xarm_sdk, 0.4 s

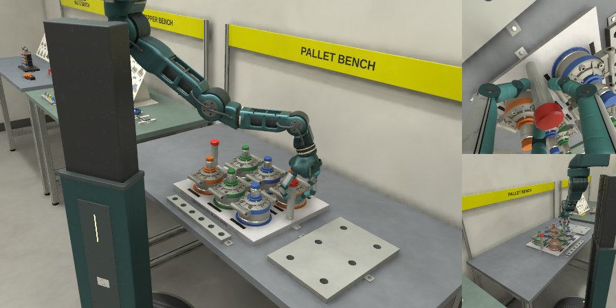R 133 -537 95, 2 27 -96, 7 96 27, 32, tips 0 -24 152, 21 12 152, -21 12 152. Base. Camera -1043 -757 764, 85 32 -41, 36 -93 2
arm.set_servo_cartesian([132.9, -537.5, 94.8, 164.1, 0.2, 175.9])
arm.set_gripper_position(187)
arm.move_thumb(0.0, -24.5, 152.2)
arm.move_index(21.3, 12.3, 152.0)
arm.move_middle(-21.2, 12.2, 152.0)
base.move(0.0, 0.0, 0.0)

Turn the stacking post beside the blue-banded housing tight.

arm.set_servo_cartesian([131.1, -536.1, 93.6, 164.1, 0.2, 173.0])
arm.set_gripper_position(143)
arm.move_thumb(0.0, -20.5, 152.2)
arm.move_index(18.3, 10.3, 152.0)
arm.move_middle(-18.2, 10.2, 152.0)
base.move(0.1, 0.0, 0.0)
